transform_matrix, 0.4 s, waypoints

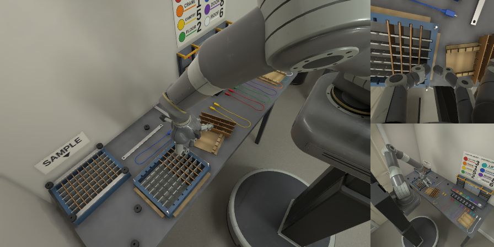R 458 240 890, 0 -11 -99, 4 -99 11, 5, tips 0 -16 176, 30 121 160, 0 12 178, -30 121 160. Base. Camera 165 565 1556, 43 -47 -77, -79 -61 -7
matrix: 0.999 0.036 -0.003 0.458 0.035 -0.993 -0.112 0.240 -0.007 0.111 -0.994 0.890; gripper: 0.005; thumb: 0.000 -0.016 0.176; index: 0.030 0.121 0.160; middle: 0.000 0.012 0.178; ring: -0.030 0.121 0.160
base: 0.000 0.000 0.000

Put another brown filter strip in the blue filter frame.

matrix: 0.985 0.169 0.023 0.454 0.170 -0.974 -0.151 0.078 -0.003 0.152 -0.988 0.876; thumb: 0.000 -0.015 0.176; index: 0.030 0.125 0.157; middle: 0.000 0.014 0.179; ring: -0.030 0.125 0.157
